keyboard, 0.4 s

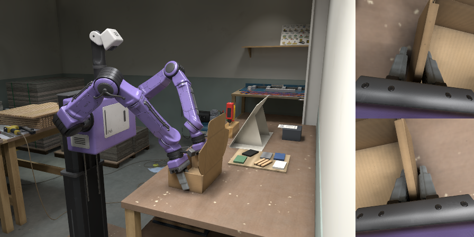R 30 550 1113, 33 93 -18, -47 0 -88, 21. L 138 551 1315, 32 93 -18, -44 -3 -90, 30. Base. Camera 574, 0 23 97, 100 1 0

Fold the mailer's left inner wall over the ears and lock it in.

L> d5 f3 w8 i7 l4
